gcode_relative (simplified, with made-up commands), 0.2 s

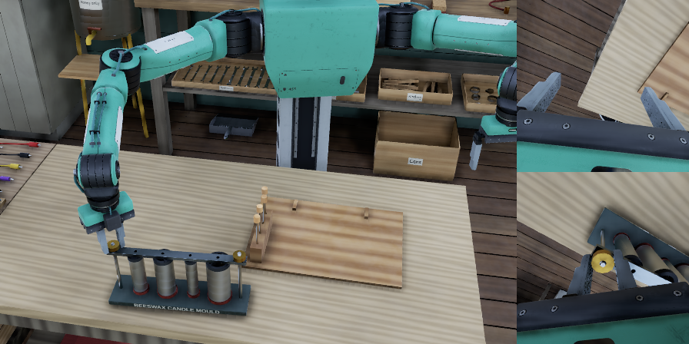R 710 -560 937, 0 0 -100, -47 88 0, 28. L 622 356 1048, 0 0 -100, 0 -100 0, 110. Camera 1808 -308 1923, -81 6 -59, 8 100 -1

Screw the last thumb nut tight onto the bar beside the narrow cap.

T1 G91 G1 X0.0 Y0.0 Z0.0 A0.0 B0.1 C-0.1 S41.4
